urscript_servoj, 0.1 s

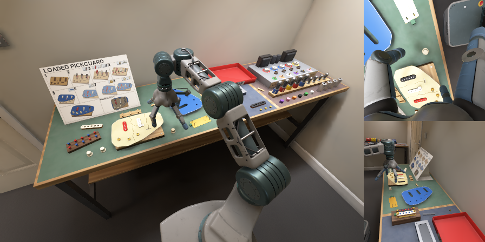R joints 54 -74 46 44 -68 88 -36, 558 94 114, -1 3 -100, -56 83 3, 127, tips 0 -72 158, 124 0 138, 0 74 158, -124 0 138. Torso joints 475. Base. Head -13 47. Camera 17 144 647, 67 -16 -73, -23 -97 0
servoj([0.9421, -1.2925, 0.8102, 0.7690, -1.1919, 1.5386, -0.6278])
rq_move(53)
set_thumb([0.000, -0.072, 0.158])
set_index([0.124, 0.000, 0.138])
set_middle([0.000, 0.074, 0.158])
set_ring([-0.124, 0.000, 0.138])
set_torso([0.475])
set_base([0.000, 0.000, 0.0000])
set_head([-0.2298, 0.8130])

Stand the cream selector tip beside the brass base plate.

servoj([0.7537, -1.1349, 0.7945, 0.7764, -1.2137, 1.5176, -0.8024])
rq_move(82)
set_thumb([0.000, -0.061, 0.158])
set_middle([0.000, 0.063, 0.158])
set_base([0.000, 0.000, 0.0002])
